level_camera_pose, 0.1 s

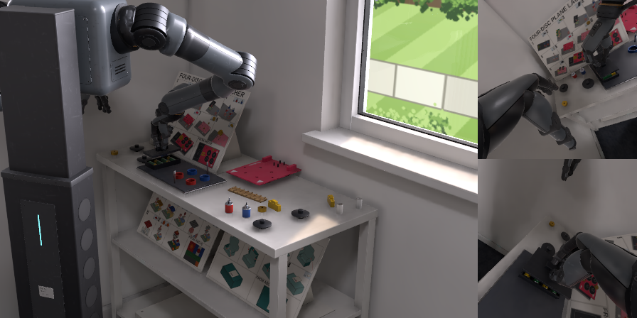R -263 767 2240, -1 100 -1, -63 0 78, 8, tips 17 34 123, 25 58 125, 6 58 124, -14 43 56. L -494 655 2254, 0 100 -1, -63 0 -77, 96, tips 17 13 122, 29 -106 123, 6 -107 125, -18 -107 121. Base. Camera 849, 0 34 94, 100 0 0
R434692810499600499437500578008t500500500i500500500m500500500r500500500 L377664814500600499437500423096t500500500i500500500m500500500r500500500 B500500500

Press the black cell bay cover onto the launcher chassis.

R434692810498600500437499578000t504524491i499486495m500489495 L377664813
